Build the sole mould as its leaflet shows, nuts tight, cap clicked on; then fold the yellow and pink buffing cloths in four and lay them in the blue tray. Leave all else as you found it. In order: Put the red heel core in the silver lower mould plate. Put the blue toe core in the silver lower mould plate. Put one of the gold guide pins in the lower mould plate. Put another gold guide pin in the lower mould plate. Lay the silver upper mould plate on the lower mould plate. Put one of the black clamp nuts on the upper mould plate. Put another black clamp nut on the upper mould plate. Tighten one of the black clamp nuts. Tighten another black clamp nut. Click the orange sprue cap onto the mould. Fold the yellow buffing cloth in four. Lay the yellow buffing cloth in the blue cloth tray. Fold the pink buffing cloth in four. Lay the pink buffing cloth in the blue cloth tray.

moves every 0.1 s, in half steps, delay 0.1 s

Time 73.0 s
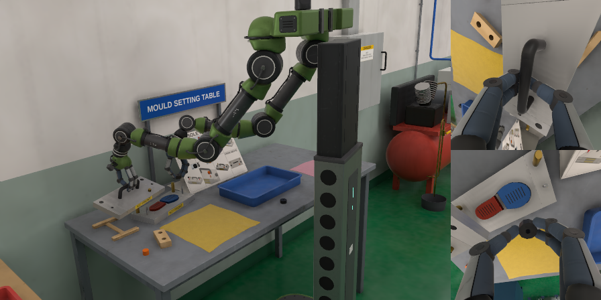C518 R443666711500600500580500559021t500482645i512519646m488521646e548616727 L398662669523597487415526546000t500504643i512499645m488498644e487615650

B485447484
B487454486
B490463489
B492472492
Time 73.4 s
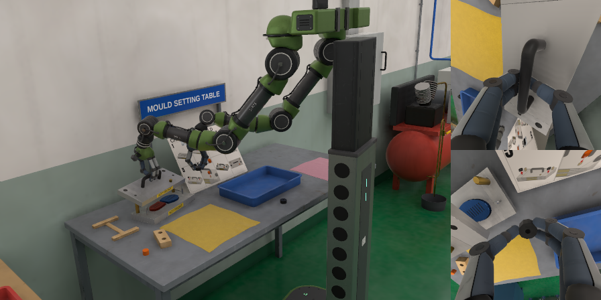C518 R463666732500600500583500556021t500482645i512519646m488521646e566616742 L415662691522597486418526550000t500504643i512499645m488498644e502615668

B495481494
B498490497
hold
R501498496
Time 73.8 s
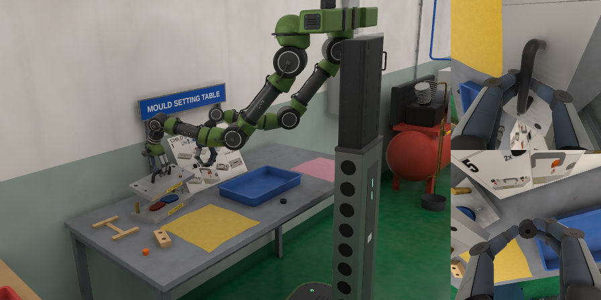C518 R469666739500600500584500554021t500482645i512519646m488521646e571616746 L421661699522597486418526551000t500504643i512499645m488498644e506615672

hold
hold
hold
hold
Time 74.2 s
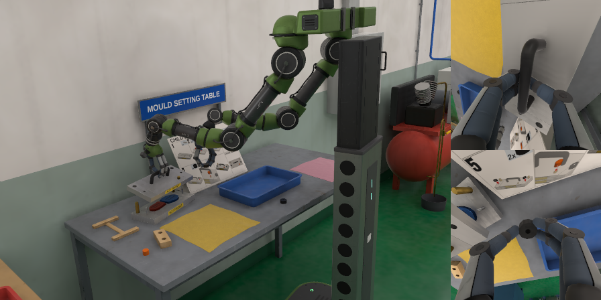C518 R468666738500600500584500555021t500482645i512519646m488521646e571616745 L420662698522597486418526551000t500504643i512500645m488498644e506615672

hold
hold
hold
hold
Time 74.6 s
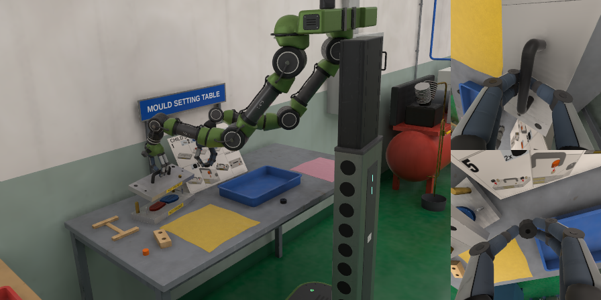C518 R469666738500600500584500554021t500482645i512519646m488521646e571616746 L420662698522597486418526551000t500504643i512500645m488498644e506615672

hold
hold
L506492502499498502500
L503502503497496501500
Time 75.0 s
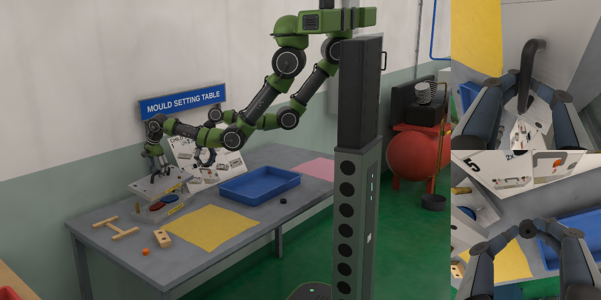C518 R468666738500600500584500555021t500482645i512519646m488521646e571616746 L420662698522597486418526551000t500503643i512500645m488498644e506615672

L501510503497496501500
L501512503
L502510501499498502500
L504510501
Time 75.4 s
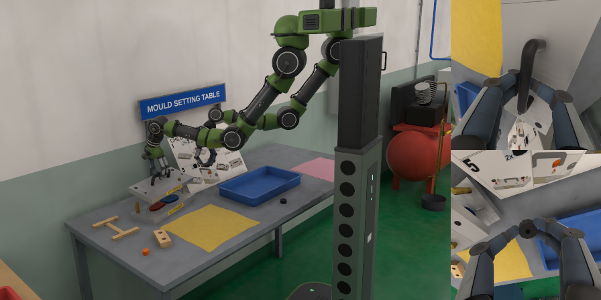C518 R468666738500600500584500555021t500482645i512519646m488521646e571616746 L420666698522596486417526549000t500504643i512499645m488499644e506615673

L506510502
L506510502
L504512500
L504512500
